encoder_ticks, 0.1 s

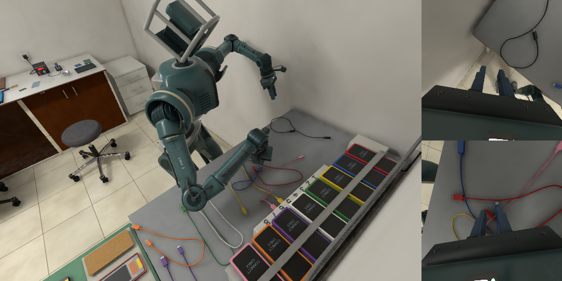R joints 34 38 -40 120 68 -98 -33, 373 -119 57, -1 34 -94, 100 3 0, 24. L joints 115 89 -120 133 74 -71 39, 374 338 119, 34 -4 -94, -12 -99 0, 27. Torso joints 381. Base. Camera 459 -760 766, -32 68 -66, 94 34 -10
2437,2479,1594,3418,2820,930,1675,24,3358,3064,681,3562,2891,1246,2495,27,381,0,0,2048

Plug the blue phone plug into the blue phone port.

2430,2478,1593,3415,2806,939,1687,24,3358,3064,681,3562,2891,1245,2495,27,381,0,0,2048
